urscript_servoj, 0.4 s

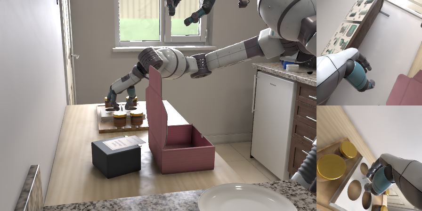R joints 81 52 -50 99 27 -90 35, 809 -425 62, -8 -42 -91, 98 -18 0, 22, tips 21 37 153, 30 79 155, 6 80 154. L joints 108 35 -52 123 33 -82 25, 746 30 453, 70 10 -70, -61 59 -53, 36, tips 22 -30 153, 30 -86 154, 6 -87 154. Torso joints 429. Base. Camera 1194 947 445, -36 -89 -26, -93 38 0
servoj([1.4133, 0.8992, -0.8801, 1.7269, 0.4712, -1.5651, 0.6088]) # right
rq_move(207) # right
set_thumb([0.021, 0.037, 0.153]) # right
set_index([0.030, 0.079, 0.155]) # right
set_middle([0.006, 0.080, 0.154]) # right
servoj([1.8818, 0.6138, -0.8989, 2.1414, 0.5819, -1.4340, 0.4381]) # left
rq_move(177) # left
set_thumb([0.022, -0.030, 0.153]) # left
set_index([0.030, -0.086, 0.154]) # left
set_middle([0.006, -0.087, 0.154]) # left
set_torso([0.429])
set_base([0.000, 0.000, 0.0000])

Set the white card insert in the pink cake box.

servoj([1.4100, 0.9007, -0.8798, 1.7269, 0.4702, -1.5618, 0.6098]) # right
rq_move(208) # right
set_thumb([0.022, 0.037, 0.153]) # right
set_index([0.030, 0.078, 0.155]) # right
servoj([1.8805, 0.6172, -0.8974, 2.1405, 0.5895, -1.4289, 0.4309]) # left
set_index([0.030, -0.087, 0.155]) # left
set_base([0.000, 0.000, 0.0001])
